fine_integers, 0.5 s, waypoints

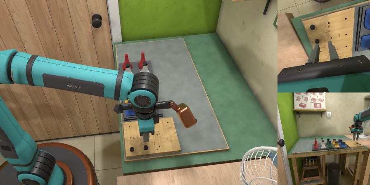R 558 -94 77, 0 1 -100, -3 100 1, 27. Base. Camera 520 -623 823, 3 70 -71, 100 -8 -4
55844,-9408,7681,432,-31394,-167,2671,0,0,0

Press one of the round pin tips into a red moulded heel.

55649,-11817,5960,454,-31390,2,2671,6,-2,-3
